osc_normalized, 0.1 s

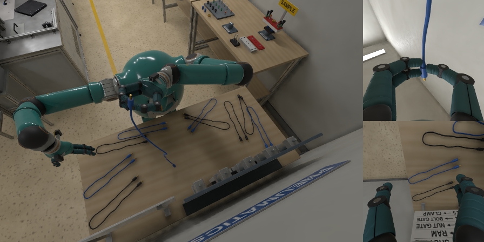R 315 -464 255, 0 0 -100, 0 100 0, 126, tips 0 -75 146, 12 74 147, -12 74 147. L 423 -151 631, 61 -69 39, 75 67 1, 6, tips 0 13 129, 12 -10 130, -12 -10 131. Base. Camera 673 -126 974, -42 20 -88, 40 92 2

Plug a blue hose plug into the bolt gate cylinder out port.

[0.000, 0.000, 0.000, 0.000, 0.000, 0.000, -1.00, 0.000, 0.000, 0.000, 0.000, 0.000, 0.000, 0.000, 0.000, 0.000, 0.000, 0.000, 0.000, 0.000, 0.000, 0.000, 1.00, 0.000, 0.000, 0.000, 0.000, 0.000, 0.000, 0.000, 0.000, 0.000, 0.000, 0.000, 0.000]
